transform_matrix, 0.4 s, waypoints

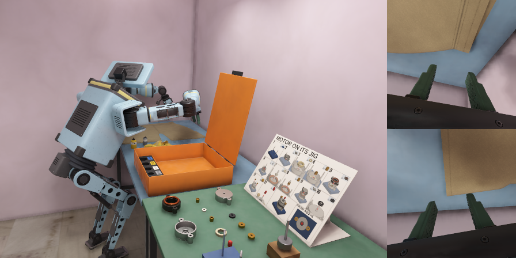R 653 -213 133, 25 -7 -97, 21 98 -1, 50. L 755 203 117, 40 -14 -91, 34 94 0, 50. Base. Camera -748 -1584 642, 68 68 -28, 72 -70 5
right matrix: -0.944 0.214 0.250 0.653 0.204 0.977 -0.067 -0.213 -0.259 -0.012 -0.966 0.133; gripper: 0.050
left matrix: -0.853 0.335 0.400 0.755 0.306 0.942 -0.138 0.203 -0.423 0.004 -0.906 0.117; gripper: 0.050
base: 0.000 0.000 0.000

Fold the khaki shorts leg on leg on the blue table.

right matrix: -0.934 0.220 0.280 0.718 0.209 0.975 -0.070 -0.213 -0.288 -0.007 -0.957 0.051
left matrix: -0.853 0.335 0.400 0.766 0.305 0.942 -0.137 0.200 -0.423 0.005 -0.906 0.053
